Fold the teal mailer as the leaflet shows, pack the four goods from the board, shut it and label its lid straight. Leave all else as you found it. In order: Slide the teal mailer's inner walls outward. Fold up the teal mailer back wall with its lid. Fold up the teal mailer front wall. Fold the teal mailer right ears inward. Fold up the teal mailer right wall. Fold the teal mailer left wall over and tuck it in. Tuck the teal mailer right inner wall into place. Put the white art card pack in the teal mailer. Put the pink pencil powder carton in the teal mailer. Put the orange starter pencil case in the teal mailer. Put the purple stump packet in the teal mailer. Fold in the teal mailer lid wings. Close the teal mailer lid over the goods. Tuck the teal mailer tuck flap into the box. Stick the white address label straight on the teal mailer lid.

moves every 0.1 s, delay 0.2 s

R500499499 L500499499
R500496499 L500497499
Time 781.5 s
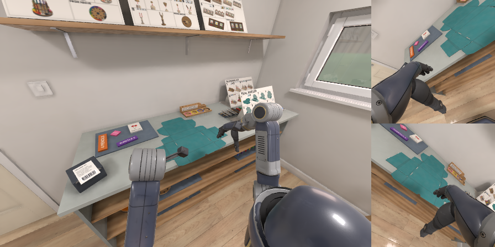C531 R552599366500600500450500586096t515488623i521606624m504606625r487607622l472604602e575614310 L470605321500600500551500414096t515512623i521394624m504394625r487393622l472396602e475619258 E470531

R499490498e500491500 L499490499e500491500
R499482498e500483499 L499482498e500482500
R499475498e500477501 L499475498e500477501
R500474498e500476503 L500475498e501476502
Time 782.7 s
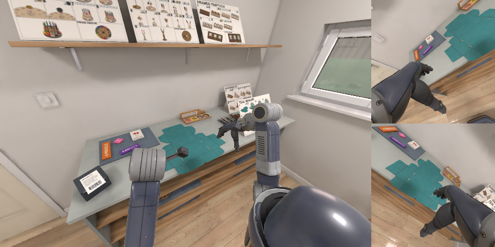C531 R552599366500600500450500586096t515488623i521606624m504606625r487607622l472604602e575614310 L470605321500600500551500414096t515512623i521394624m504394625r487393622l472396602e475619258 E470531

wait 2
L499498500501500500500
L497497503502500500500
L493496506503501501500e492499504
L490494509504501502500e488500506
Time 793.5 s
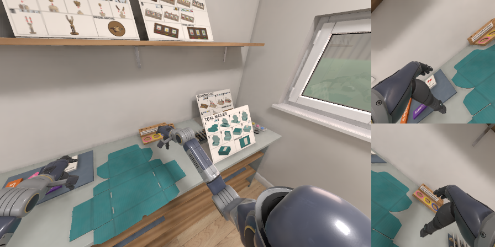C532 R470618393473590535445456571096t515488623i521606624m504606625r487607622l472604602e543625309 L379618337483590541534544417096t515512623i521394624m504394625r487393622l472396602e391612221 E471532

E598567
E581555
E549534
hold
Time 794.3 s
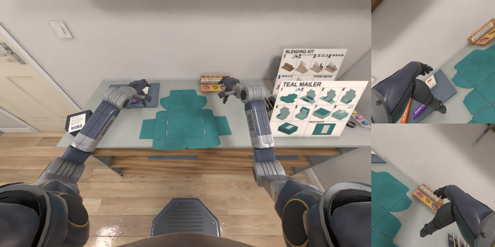C552 R554610391493590543486456589096t515488623i521606624m504606625r487607622l472604602e577618282 L448611386505590544489544411096t515512623i521394624m504394625r487393622l472396602e402604279 E500552

hold
Le503503501
Le513512500
Le522520500
Le526521500
Le527519500
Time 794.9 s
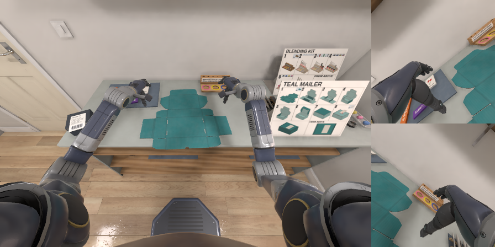C552 R554610391493590543486456589096t515488623i521606624m504606625r487607622l472604602e577618282 L448611386505590544489544411096t515512623i521394624m504394625r487393622l472396602e404607278 E500552

Le527517501
Le526515501
Le526513501
Le526510502
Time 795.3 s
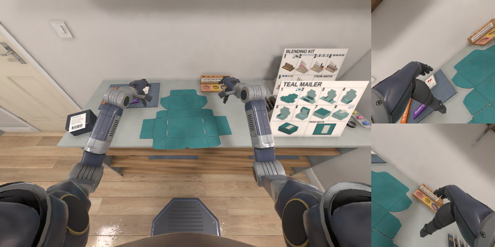C552 R554610391493590543486456589096t515488623i521606624m504606625r487607622l472604602e577618282 L448611386505590544489544411096t515512623i521394624m504394625r487393622l472396602e418617278 E500552

Le525509502
Le524507502
Le518505502
hold
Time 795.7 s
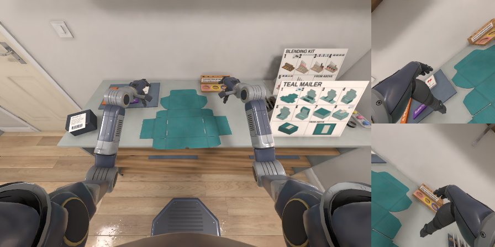C552 R554610391493590543486456589096t515488623i521606624m504606625r487607622l472604602e577618282 L448611386505590544489544411096t515512623i521394624m504394625r487393622l472396602e427621278 E500552

hold
hold
hold
Re495501501
Re488503502
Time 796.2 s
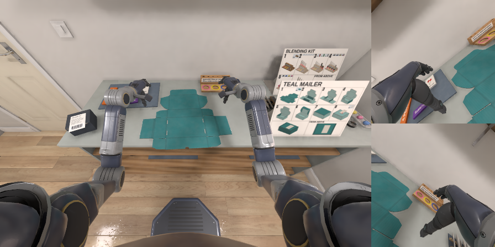C552 R554610391493590543486456589096t515488623i521606624m504606625r487607622l472604602e577618282 L448611386505590544489544411096t515512623i521394624m504394625r487393622l472396602e431622279 E500552

Re484504502
Re484503502
hold
hold
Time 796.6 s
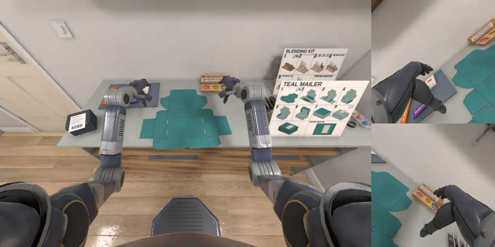C552 R554610391493590543486456589096t515488623i521606624m504606625r487607622l472604602e573619282 L448611386505590544489544411096t515512623i521394624m504394625r487393622l472396602e431622279 E500552

hold
R500513502t500502501i500498501m500498500r500498500l500498501 L500513502t500498501i500502501m500502500r500503500l500502501
R499527505t500507502i500496501r500495500l500497502 L499527504t500493502i500504501r500505500l500503502
R498532506t500502501i500497501m500497500r500497500l500498501 L499532505t500498501i500503501m500503500r500503500l500502501
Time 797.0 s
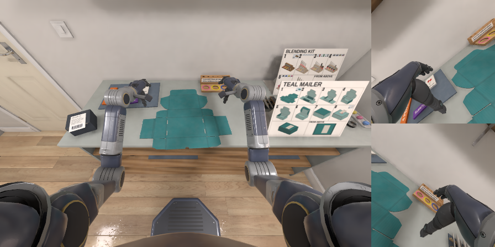C552 R554610391493590543486456589096t515488623i521606624m504606625r487607622l472604602e570620282 L448611386505590544489544411096t515512623i521394624m504394625r487393622l472396602e431622279 E500552

R498532506t500508502i500493501m500495500r500495500l500497502 L499531505t500492502i500507501m500505500r500505500l500503502
R499532505t500520503i500487502m500492500 L499531505t500480503i500513502m500508500
R499532504t500504500i500496500m500495500r500495500l500497502 L500532505t500496500i500504500m500505500r500505500l500503502
R499531503i500500499m500496500 L500531503i500499499m500504500r500503500
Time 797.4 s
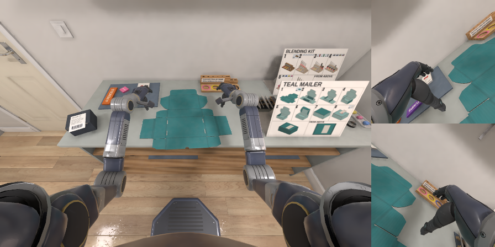C552 R554625395493590543486456589090t515495625i521598626m504601625r488601622l472600605e568623278 L448625389505590543489544411089t515505625i521402626m504399625r488399622l472400605e433625274 E500552

R500531502i500503499 L500531501
R500527500r500499500 L499526500m500501500
R500520499t500499499 L500521499t500501499m500501500
R500511499t500505501i500496500m500498500 L500511499t500495501i500505500m500502500
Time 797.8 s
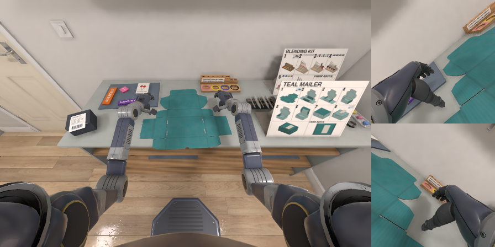C552 R553638396493590543486456589082t515499626i521595626m504596625r488597622l472596607e567624276 L447638391505590544489544411082t515501626i521404626m504404625r488403622l472404607e435626271 E500552

Rt500499500i500501500m500499500 L500504498t500501500i500499500m499500500
Rt500500499i500501500m500501500 Lt500501499i500499500m500499500
Rt500498499m500501500 Lm500499500
R500503499
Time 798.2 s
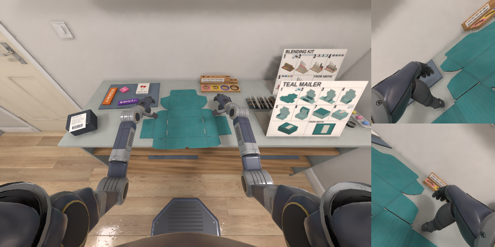C552 R554643397493590543486456589080t515499625i521594626m504595625r488597622l472596607e567625276 L447643391505590544489544411080t515500625i521406626m504405625r488403622l472405607e435627271 E500552

R500502495 L500502495t500502500
R500501490 L500501490t500502500
R501500484501500500500 L501501486t500504500
R502500478t500496499 L501501483t500506499
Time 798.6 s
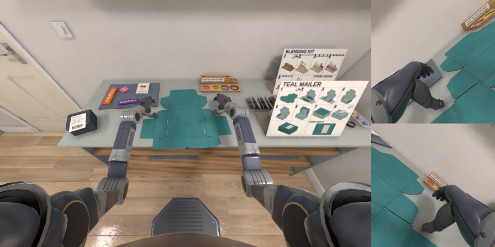C552 R554643396493590543486456589081t515500625i521596626m504596625r488597622l472596607e567625275 L447643390505590543489544411080t515500624i521404626m504404625r488403622l472405607e435627270 E500552

R502500472t500495499 L502501478501500500500
R502500467500501500500 L502501474501501500500t500507499
R502500465t500495500 L502501473
R502500466501501500500 L502501474500501500500t501507499
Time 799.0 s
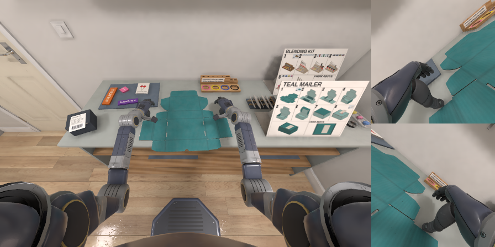C552 R554643387493589544486455588081t515500624i521596626m504596625r488597622l472596607e565629267 L448643384505589544489545411080t515500625i521404626m504404625r488403622l472404607e437630263 E500552

R502501471 L501502478500501500500
R501501478 L501502482t501506499
R501501487 L501502489
Rt501495499
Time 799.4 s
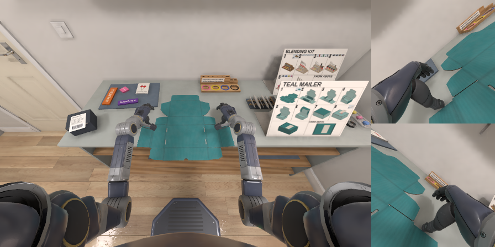C552 R555643374494589546487454588082t515499625i521596626m504596625r488597622l472596607e561632254 L448642374506589545488546412082t515502625i521404626m504404625r488403622l472404607e441632254 E500552

hold
hold
R499487503 L500487503t501506499
R497474504t500494499i500502500m500502500r500501500l500503499 L500475506500500498500t501508499i500499500m500499500r500499500l500498499
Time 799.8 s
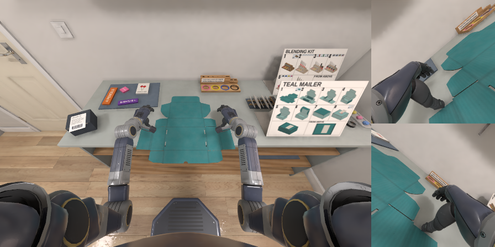C552 R555643371494589545487454588083t515498625i521596626m504596625r488597622l472596607e560633251 L449642371506589545488545412082t515502625i521404626m504404625r488403622l472404607e442633252 E500552

R486472493498500499500t500499500 L497478508499500493500t500501500
R472480478495500499500i500503500m500503500r500503500l500503499 L495491507497501488500t499497501i500498500m500498500l500497499
R463489470495500499500i500501500r500502500 L494496507496501485500i500499500r500499500
R462496469495500499500t500499500i500502500m500503500r500503500l500502499 L493497507496501484500t500498500i500499500m500498500r500498500l499497499
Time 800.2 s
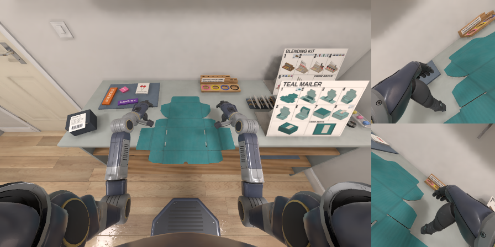C552 R550634369494590543487457589089t515493624i521598626m504597625r488598622l472598606e561632254 L448636374512589543490544411089t516508624i521403626m504403625r488402622l473404607e439632256 E500552

R462501470494499499500m500502500 L494498507496500485500i500499500
R462503471494499500500t500498500i500503500m500503500r500503500l500503498 L495499507495500485500t500501500i500498500m500498500r500498500l500499499
R462503471494499500500l500502499 L495499507495500485500
R462503470494499499500t500498500i500502500m500503500r500503500l500503499 L495499507496501485500t500502500i500499500m500498500r500498500l500497499
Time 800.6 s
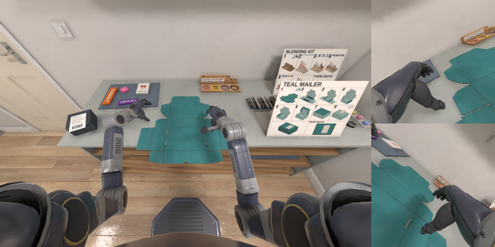C552 R534633356495593535486465592093t515493624i521600626m504600625r488601622l472600605e558633249 L447635377533587537499539408088t515505624i521401625m504401625r488401622l472402605e436630262 E500552

R462503469495499499500 L495500507496501485500r500499500
R462504469495499499500t500498499i500502499m500502500r500502500l499503498 L495500507496500485500t500502500i500499500m500498500r500498500
R462504470494499499500 L496500506496500485500r500499500
R463506472494499499500t500497499i500504498m500503500r500503500l499504498 L497500506496500484500t500501500i500498500m500498500r500498500l500498499e491494510
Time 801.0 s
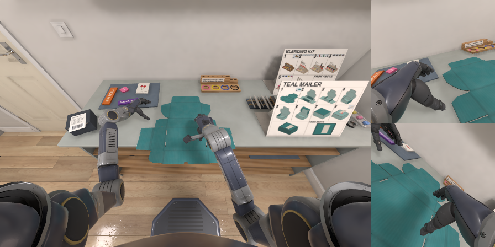C552 R517634343496596528485472595096t515491624i521602626m504604625r487604622l473601604e557634246 L445635380553579530507532405092t515507624i521400625m504399625r488399622l472400605e433628267 E500552

R465516479494499499500r500502500 L497501507496500485500m500499500
R469525486495499500500 L496501507496500485500t500501500i500499500m500498500r500498500
R482520491501499501500 L497501507496501485500m500499500
R495510494507500501500 L498501506496501485500t500502500i500499500m500498500r500498500l500499500
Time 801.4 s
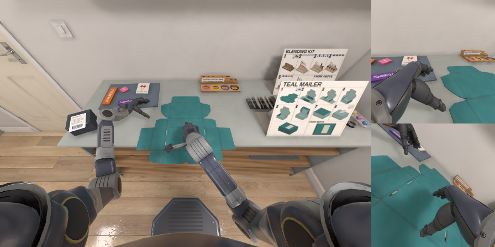C552 R500641332497598518483481597096t515488623i521601626m504606625r487607622l472604602e557633249 L444635384572564525514522403096t515509624i521397625m504397625r487397622l472398603e429624273 E500552

R501505495510500502500 L499501505496500485500r500499500
R502505496510500502500 L499502505495500485500t500502499i500498499m500498500r500499500l500499499
R502505496510500502500 L499502506495500485500t500501500r500499500l500498499
R502506496511500502500 L498502507496500485500t500501500i500496499m500498500r500498500l500497498
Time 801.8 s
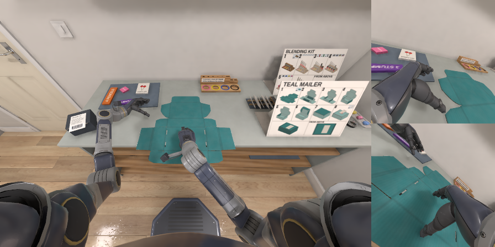C552 R498645330495595531484469594096t515488623i521601626m504607625r487607622l471605602e558633239 L443635387586547520516512402096t515511623i521398625m504395625r487395622l472399604e428621278 E500552

R502506497511500502500 L499502507496501485500t500501500
R502506497510500502500 L500502506496500486500
R502504498506500501500 L501501503497500492500
L501500500
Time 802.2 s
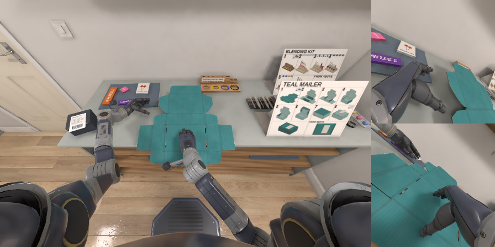C552 R498647329492589545485455588096t515488623i521601626m504607625r487607622l471605602e559632227 L443635390595528517517501402096t515512623i521396625m504393625r487393622l473399604e427618283 E500552

L500499499500500500500
R501501500
hold
L501499499
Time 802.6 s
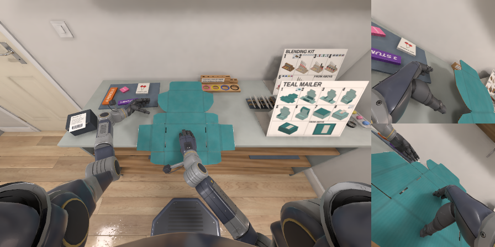C552 R498647329492588546485453587096t515488623i521601626m504607625r487607622l471605602e559632226 L443636390595526517517500401096t515512623i521396625m504393625r487393622l473399604e427617284 E500552

Rt500501500
L507500499
L526502498
Rt499501500 L543504496
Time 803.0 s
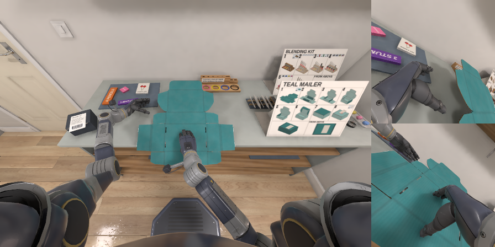C552 R498647329492589546485454587096t515488623i521601626m504607625r487607622l471605602e559632226 L443636390595526517517500402096t515512623i521395625m504393625r487393622l473399604e427617284 E500552

L550504496
Rt500502500 L551503496
L550502496
R501500500499500500500t500503501 L543501496
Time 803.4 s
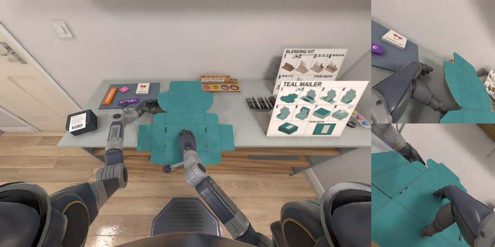C552 R498647329492589546485454587096t515488623i521601626m504607625r487607622l471605602e559632226 L461637389595526517517500401096t515512623i521395625m504393625r487393622l473399604e434622280 E500552

R501500500493500499500t500504501 L525500496
R500501500487500498500 L508501496
R498501500485500497500t499501501 L500501496
R498502499484499497500t499497500 L500501496
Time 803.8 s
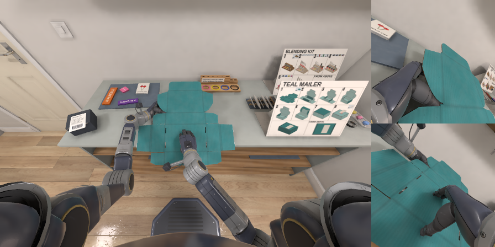C552 R499648329493592539485460591096t516491623i521601626m504607625r487607622l471605602e558632229 L476638388595526517517500402096t515512623i521395625m504393625r487393622l473399604e440625276 E500552

R499503499483499497500t500497499 L501501496
R499505500482500497500m502498501 L502501495t503502500
R499507500482500497500 L502501495t504504499
R499508500481499497500t500499500 L502500496t505505499
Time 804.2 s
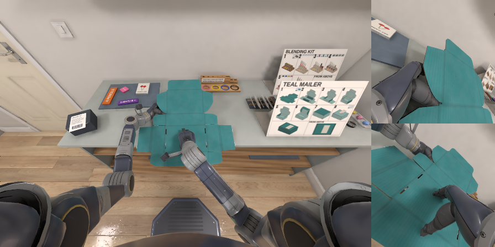C552 R498647329497598518483481597096t515489623i521601626m503608624r487607622l471605602e557634243 L476639387595526517517500401096t512509624i521395625m504393625r487393622l473399604e440626275 E500552

R499509500480499497500 L502500496t506505499
R498509500482499497500m503496502 L502499496t507504499
R499508498488499498500i500505498m503495503
Ri500506498m503495503 Lt506503500
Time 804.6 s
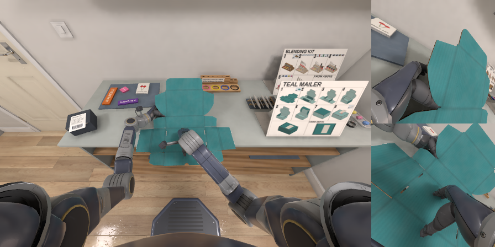C552 R498647330501600496483504599096t515488623i521602625m503609624r487607622l471605602e555632259 L476640385595526517517501401096t513512623i521395625m504393625r487393622l473399604e441627273 E500552

Ri500507498
Ri500504499m503494503
Rm503493503 Lt504502500
Ri500498501 L499498497
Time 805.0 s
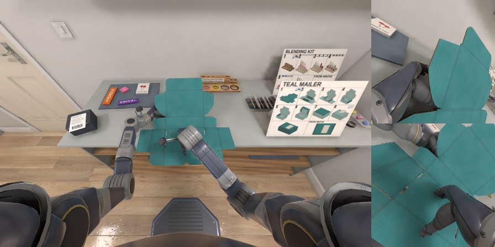C552 R498647330502600493483507598096t515488623i521607624m503609624r487607622l471605602e554631263 L476640385595526517517501401096t516513623i521395625m504393625r487393622l473399604e441627273 E500552

Rm504493503 L498495488
Rm504493503 L497493480
Rm503494503 L499493478t502504499
L500496479
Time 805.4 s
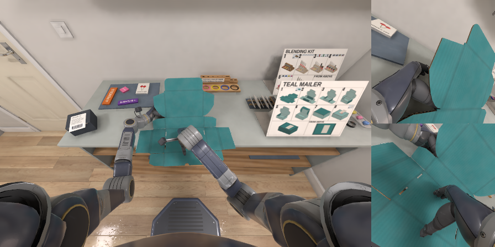C552 R498647330502600493483507598096t515488623i521605624m505606625r487607622l471605602e554631263 L475638380595526517517501402096t517509624i521395625m504393625r487393622l473399604e441629269 E500552

L501499481t501508498
L502502482t500509497
Rm502496503 L502505482t498510497
L501508483t496509497
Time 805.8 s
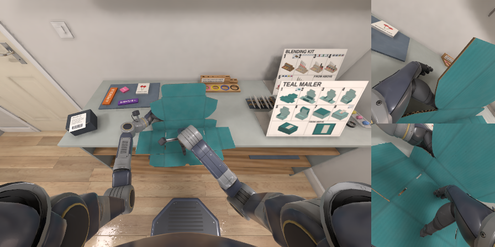C552 R498647330502600493483507598096t515488623i521605624m505605625r487607622l471605602e554631263 L475637374595526517518500402096t519509624i521395625m504393625r487393622l473399604e442631263 E500552

Rm501497502 L500510485t495509497
L497507492501500501500t493508497
L488497511504498504500t492508497
L477491527507497507500t492507497e488494521
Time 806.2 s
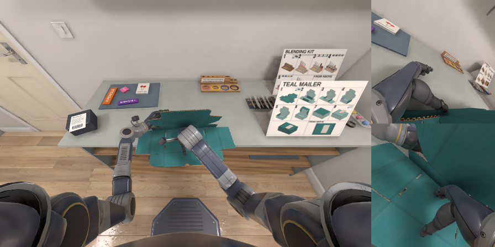C552 R498646330502600493483507598096t515488623i521605624m505605626r487607622l471605602e554631263 L475639368595526517518500402096t521512623i521395625m504393625r487393622l473398604e444632257 E500552

Rm501497502 L468495530509496508500t494504498
Rm501498501 L463504524509496507500t496502499
R500512496 L460511515509495507500t499500500
L464510503508496507500t501498501
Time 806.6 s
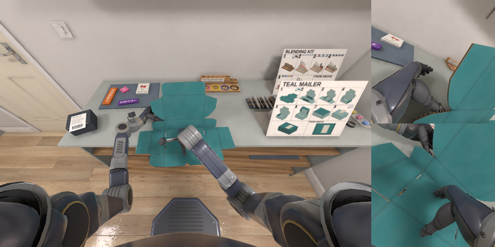C552 R498647330502600493483507598096t515488623i521605624m504605626r487607622l471605602e554631263 L465638378591532525522512403096t512518621i521395625m504393625r487393622l473398604e440630264 E500552

L482496486t503496502
Rm501499502 L500483475501499501500t503496502
L513482474t503496502
L520485479t503498501
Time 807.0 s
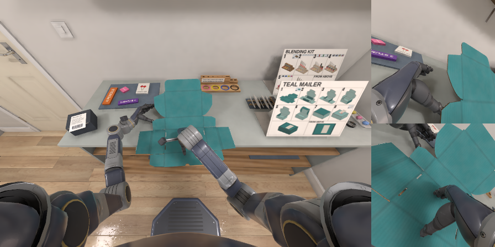C552 R498647330502600493483507598096t515488623i521605624m504605625r487607622l471605602e554631263 L453639377588536532525523406096t513515622i521395625m504393625r487393622l473398604e438630265 E500552

Rm501499502 L524490486
Rm501499502 L526494492t503501500
L526498497
Rm501500502 L525501502t502501500
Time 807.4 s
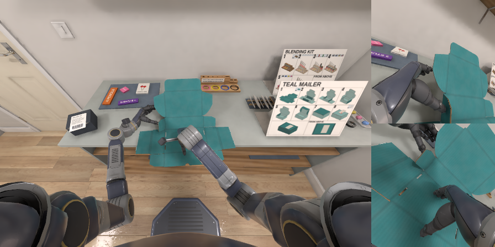C552 R498647330502600493483507598096t515488623i521605624m504606625r487607622l471605602e554631264 L462633369587537532525523406096t515511623i521395625m504393625r487393622l473398603e443632255 E500552

L522504507
L517505508
L509503505
Lt501498501
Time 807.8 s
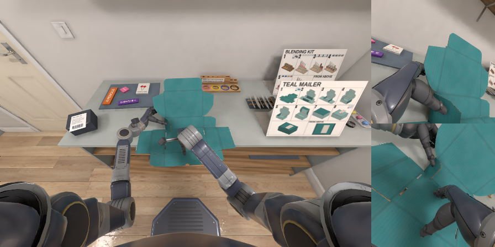C552 R498647330502600493483507598096t515488623i521605624m504606625r487607622l471605602e554631264 L471634371588536532525522406096t516514622i521395624m504393625r487393622l473398603e444633254 E500552

Rm502501501 L501500501t500497501i500498499
hold
L496500501
L480499501t500497501i501496499
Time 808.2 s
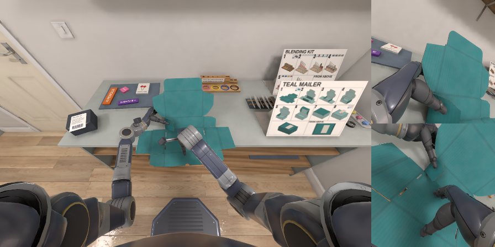C552 R498647330502600493483507598096t515488623i521605624m504606625r487607622l471605602e554631264 L472634371588536532525522406096t516513623i521396625m504393625r487393622l473398603e444633255 E500552

L464498500
L458497498i500497499
R500507497 L458496495t499501500i499500500
R500494497 L460494493
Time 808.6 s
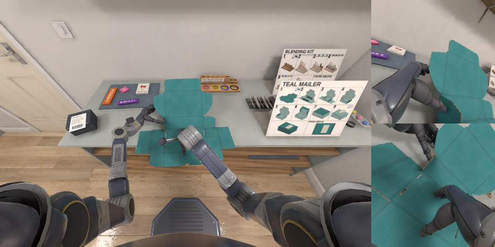C552 R498647330502600493483507598096t515488623i521605624m504606625r487607622l471605602e554631264 L462633371588536532525523406096t516511624i522393624m504393625r487393622l473398603e443632256 E500552

R500484498495498500500t500507501i500496501m500495501r500495500l501496502e500495518 L466493486502500501500t499499500i500502501r500504500l499501500
R503485502498491503500m499494499 L483492468507499504500t500488503i500506502m500503500
R506494503499485505500t500508501i500491501m499490499r500491500l501493504 L500491452512498507500t500494501i500505501m500505500r500504500l500503502
R507498503500483506500t500506500i500494500m499490499r500489500l500494503 L507490446515498508500t500496500i500506501r500504500
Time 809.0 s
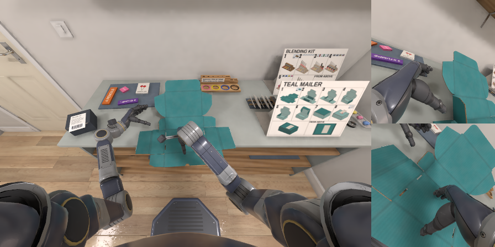C552 R498642329502599489480511597096t515492624i521603625m505604626r487604622l472602603e554630266 L446631365587537533525525407096t515511623i521394624m504393625r487395622l472400604e441632256 E500552

R507499504500482506500t500511500i500491500m500488500r500489500l500495503 L508491447515499508500i500505500m500509500r500504500l500503501
R506500506501482506500t499512500i500489500m500488500r500489500l500493503 L507493448515499508500t500499500i500505500m500505500r500504500
R505501507501483506500t499513500i500489500m500488500r500488500l500491503 L506493448515499508500t500493500i500504500m500509500r500509500l500503502
R506500506501483506500t500512500i500489500m500488500r500488500l500488502 L507493447515499508500t500492500i500504500m500505500r500504500l500504502
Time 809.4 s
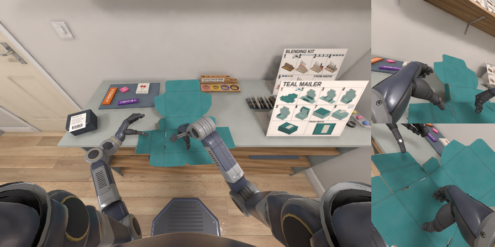C552 R500642332497599489454508588073t515503624i521592626m504590625r488591622l472596607e557630265 L448627344581539544523547415087t515505624i521403626m504402625r487400622l473404606e452634239 E500552

R506499504501485505500t500504500i500491500m500495500r500495500l500489500 L507494453513499507500t500500499i500504500m500505500r500504500e532488475
R504500502500492503500t500503500i500495500m500496500r500496500l500497499 L504497473t500511499i500504500m500503500r500503500e522493493
Rt500499500i500499500m500499500l500498500 L501499492502501501500t500495500i500503500m500503500e510499505
R499500500500500500500t501511499i500495499m500496499 Lt500501500i501500500m500501500r500501500e505501509
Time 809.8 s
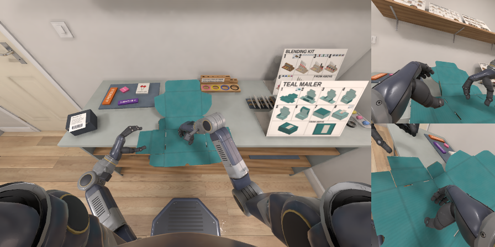C552 R502642334491599489434503576049t515514624i521579626m504579625r488579622l473580609e559630265 L450625324575538554519565427076t515500625i521408626m504409625r487407622l473408608e466629224 E500552

R499500500t500502500i500498500m500499500l500498500 L500501500t500498499i500501500r500501500e506500509
Rt501509499i500494499m500497500r500494500l500493500 L501500498t500498499i500502500m500502500r500502500l500501501e507500508
R503500500500495502500t500499500i501500500m500500501r500496500l500496500 L509501485505500502500t500491500i500504500m500504500r500505500l500504501e518494499
R505500503501487504500t500505500i500494500m500494500r500493500l500494500 L519503467511499505500t500495500i500504500e533484488
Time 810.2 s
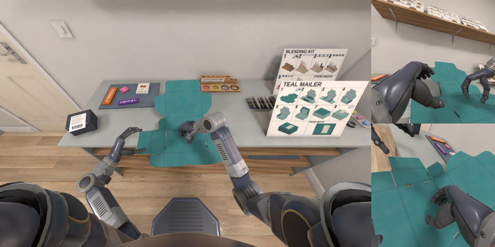C552 R502642334491599488434503575041t515520624i521575625m504576625r488577622l472579609e559630265 L450625323576538553518566427075t515501625i521410626m504410625r488409622l473408608e470629226 E500552

R506500506501483505500t499509500i500489500m500488500r500489500l500489500 L529508461514498507500t500495500e544476488
R506500507501483506500t499504500i500494500m500494500r500494500l500496500 L537513465515498508500t500492500i500504500m500503500e546473496
R506500507501483506500t500503500i500495500m500495500r500494500l500495500 L541515470515499508500t499500500i500500499m500501500e542473500
R506500507501483506500t500502500i500496500m500495500r500494500l500494500 L541516471514499508500t500501500i500499500e534475500
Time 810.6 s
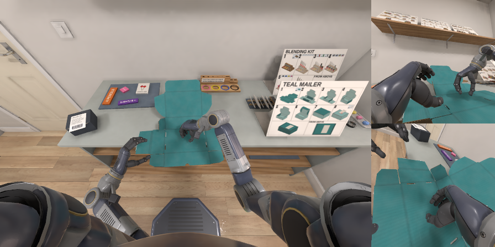C552 R504642336488598487421498561025t515527624i521566625m504567625r488566622l472568609e561629268 L459627310572535561514578439063t515493625i521414626m504414625r488414622l473412609e483623224 E500552

R504506504500488504500l500494500 L539519473510499506500t500502500m500499500e526478498
R501513501t500503500i500495500m500495500r500494500l500494500 L537524478e519482499
R500518499500499500500t500504500i500496500m500495500r500494500l500494500 L533531489501501500500e509491502
R500519499i500495500m500495500r500494500l500494500 L527536502e496502499
